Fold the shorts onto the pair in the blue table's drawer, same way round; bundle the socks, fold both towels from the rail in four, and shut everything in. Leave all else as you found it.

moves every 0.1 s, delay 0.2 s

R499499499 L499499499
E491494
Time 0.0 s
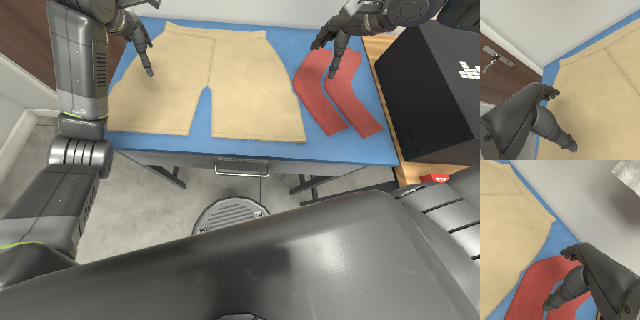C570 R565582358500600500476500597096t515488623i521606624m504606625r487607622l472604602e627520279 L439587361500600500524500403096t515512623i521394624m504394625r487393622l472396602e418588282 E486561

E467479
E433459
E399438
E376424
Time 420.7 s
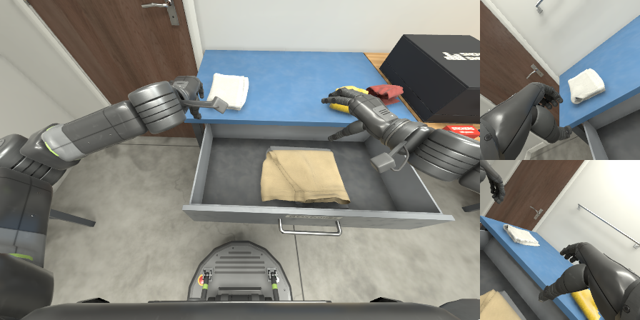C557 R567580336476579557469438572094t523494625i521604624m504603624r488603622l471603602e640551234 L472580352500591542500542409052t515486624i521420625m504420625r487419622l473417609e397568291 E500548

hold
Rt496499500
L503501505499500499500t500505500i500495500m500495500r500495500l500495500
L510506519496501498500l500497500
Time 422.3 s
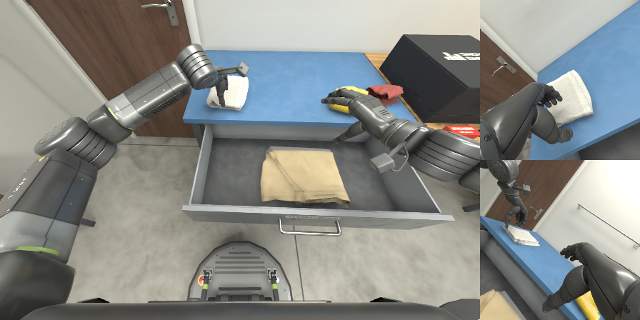C557 R567580335476579557469438572096t515487623i521605624m504606625r487606622l472604602e640551234 L488591380510597520497521402062t515492624i521415625m504415625r487414622l472412609e418568303 E500548

hold
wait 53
L499500500499500500500t500499500i500501500m500501500
L499507502496500501500t500497500r500503500l500503500
L500514504493500501500t500491500i500504500m500502500
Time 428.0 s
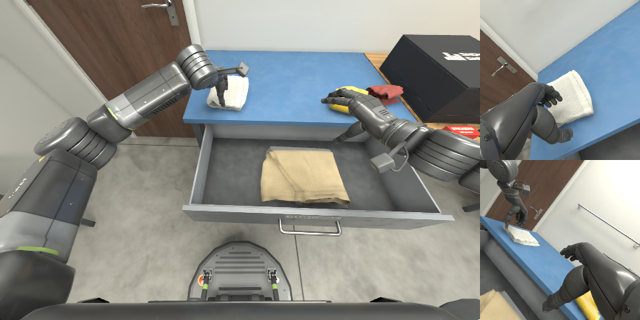C557 R567580336476579557469438572096t515487623i521605624m504606625r487606622l472604602e640551234 L488591380510597520497521402062t515492624i521415625m504415625r487414622l472412609e418568303 E500548

L500518504491500501500t500498500i500501500m500501500r500502500
L499518504492500501500t500493500i500505500m500503500
L499515502495500501500t500503500i500499500m500501500
L499513500i500499500
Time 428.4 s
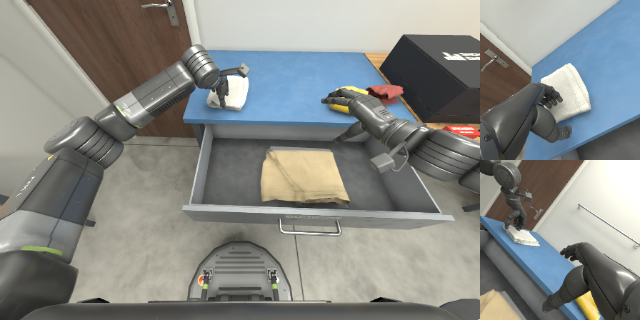C557 R567580336476579557469438572096t515487623i521605624m504606625r487606622l472604602e640551234 L488597381508599510497510401055t515486624i521417625m504416625r487416622l472415609e421569304 E500548

L499512499
L499511499
L499506499
hold
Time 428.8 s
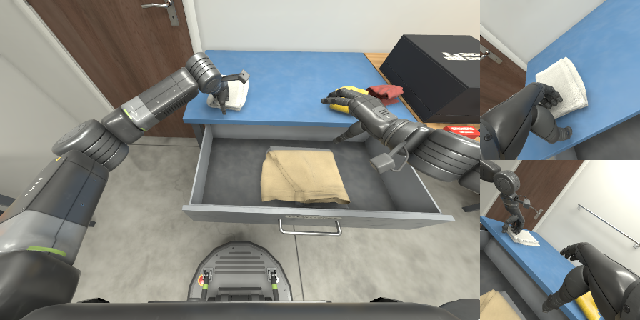C557 R567580335476579557469438572096t515487623i521605624m504606625r487606622l472604602e640551234 L488604382507599507497507400057t515489624i521417625m504418625r487416622l472415609e423571304 E500548

hold
Lm501499500
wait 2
L499501495
L499502490500500500500m500499501
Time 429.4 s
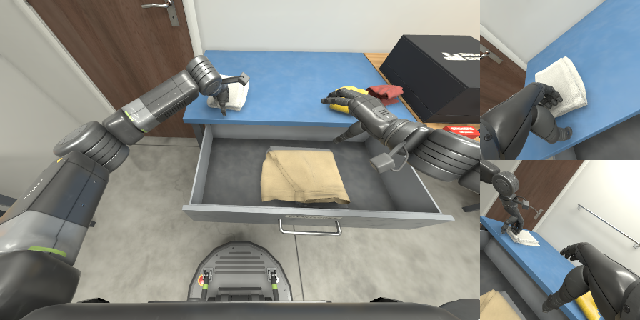C557 R567580336476579557469438572096t515487623i521605624m504606625r487606622l472604602e640551234 L488604382507599507497508400057t515489624i521417625m504418625r487417622l472415609e423572304 E500548

L499502486m500499501
L498501484500500500500r500501499
L498501485i499502500
L498502485500500500500t500499500m500501500l500501500
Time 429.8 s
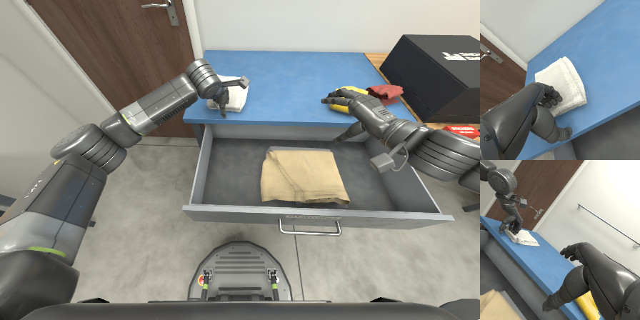C557 R567580336476579557469438572096t515487623i521605624m504606625r487606622l472604602e640551234 L488604378507599508497509400059t515489624i521416625m504416626r488416622l472415609e421573303 E500548

L498503486504500500500i500501500r500505500l500504500e489504495
L498505487510500500500t500494500i500503500m500502500r500505501e486508492
L498506488513500499500t500498500m500504500r500502501l500501500e486512490
L499506487514500499500t500496500m500502500r500503500l500502500
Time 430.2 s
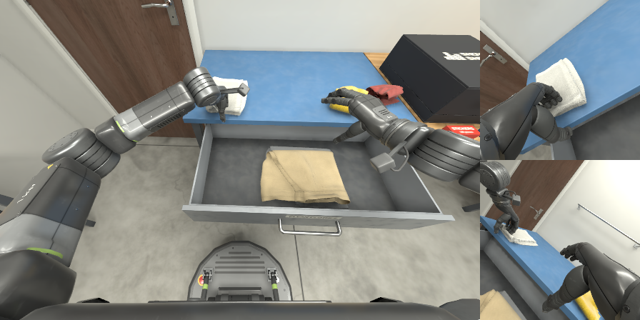C557 R567580335476579557469438572096t515487623i521605624m504606625r487606622l472604602e640551234 L487605373507599514497514401058t515488625i521416625m504416625r488418621l472418609e417574301 E500548

L499507487514500499500t500501500i500501500r500501500l500499500
L499506488514500499500t500499500i500501500r500502500l500501500
L498506489514500500500t500494499i500504500m500503500r500504500l500502500
L499505489514500500500t500497500i500503500m500504500r500503500
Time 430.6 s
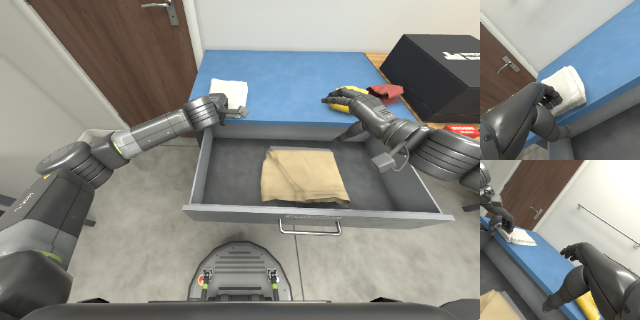C557 R567580335476579557469438572096t515487623i521605624m504606625r487606622l472604602e640551234 L487606370508594532497532405053t515485625i521417625m504418625r488420622l472419609e411579296 E500548

L499505489514500499500t500499500i500505500m500505500r500503500
L499505489514500499500i500505500m500505500
L499505489514500499500i500501500m500501500r500503500l500502500e495513489
L499505490514500499500t500493499i500503499m500502499r500504500l500503500
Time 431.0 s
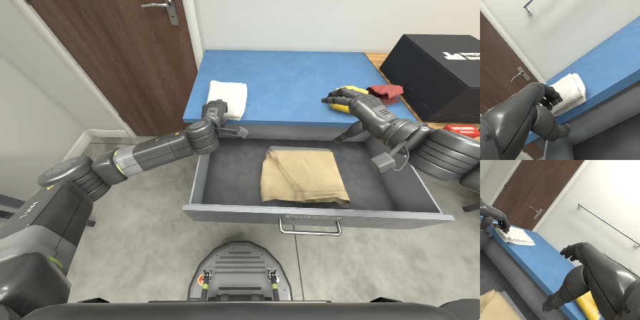C557 R567580336476579557469438572096t515487623i521605624m504606625r487606622l472604602e640551234 L487608366509584553497554416047t515482624i521420625m504421626r488422622l472421609e408586291 E500548

L499504493510500500500t500501500i500503500m500502500r500501500l500501500
Lt500496500m500503500r500504500l500503500
L499501498t500503500i500503500r500500499l500499500
hold
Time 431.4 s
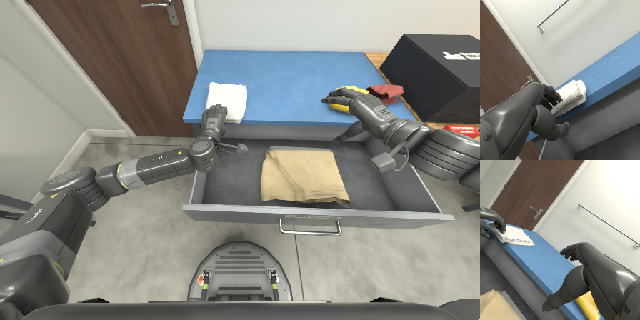C557 R567580336476579557469438572096t515487623i521605624m504606625r487606622l472604602e640551234 L487609364509574567497567426044t515480624i521422625m504422625r487423622l472422609e407591287 E500548

Lt500503500i500503500r500499500
Lm500502500
Li500503500
hold
Lm500503499
hold
Li500503499
hold
Li500503500
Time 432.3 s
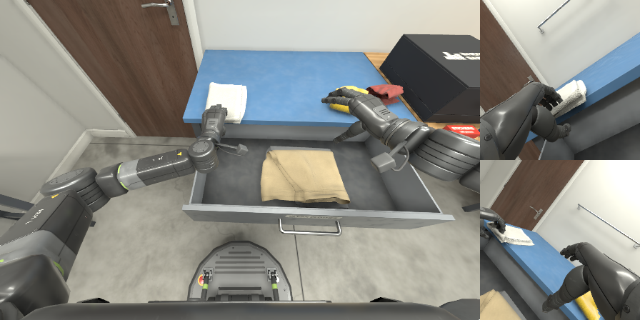C557 R567580336476579557469438572096t515487623i521605624m504606625r487606622l472604602e640551234 L487609363509574567497567426044t515482624i521424626m504424625r487423622l472422609e407592287 E500548

hold
Lm500502500
hold
hold
hold
hold
Lr500501500
hold
Li500502499
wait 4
Li499502500
hold
hold
Li500502500
hold
hold
L499500499500500499500t500495500i500505500m500506500r500505500l500505500
L499500500501500499500t500490500i500510500m500510500r500510500l500510500
L499499500501500500500t500496500i500502500m500501500r500506500l500505500
L499500500501500500500t500501500i500502500m500502500r500502500
L499500500501500500500t500497500i500506500m500506500r500504500l500503500
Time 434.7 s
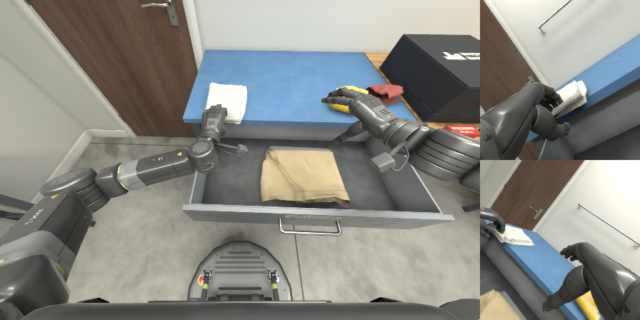C557 R567580336476579557469438572096t515487623i521605624m504606625r487606622l472604602e640551234 L487608364510573568498568427036t515478624i521427626m504427626r487428622l472427609e406592286 E500548

L499499501502500500500t500497500i500506500m500505500
L499499501t500496500m500505499
L499500501501500499500t500497499i500504499r500506499l500505500
L499499501t501491498i500507498m500504499r500506499l500505500
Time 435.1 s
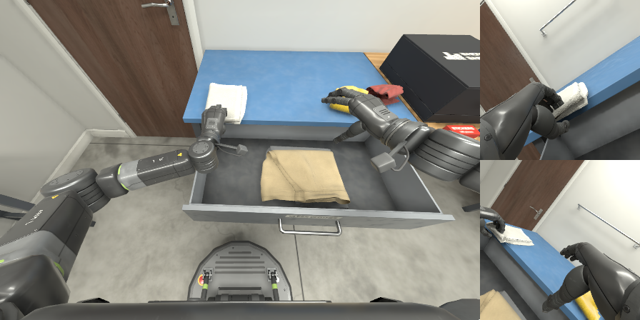C557 R567580336476579557469438572096t515487623i521605624m504606625r487606622l472604602e640551234 L487608364509571570497570429029t515475624i521431626m504431626r487432622l472431609e407592286 E500548

L499499501t500497500i500506500m500505500
L499498501r500506500l500506500
Lt499499501i500505500m500505500
L499499501t500497501i500507500m500505500r500506500l500506500
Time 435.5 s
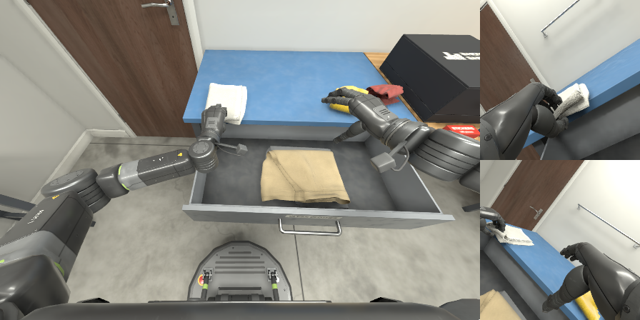C557 R567580336476579557469438572096t515487623i521605624m504606625r487606622l472604602e640551234 L487607365510570570498571430020t516469623i521435625m504435625r487436622l472436609e407592286 E500548

L499499501t500495500i500507500m500506500r500507499l500506500
L499498501t500493499i500508499m500506499r500507499l500506500
L499499501t500491499i500510499m500507499r501507499l501506500
L499499501t500496499m500507499r501506499l501506500
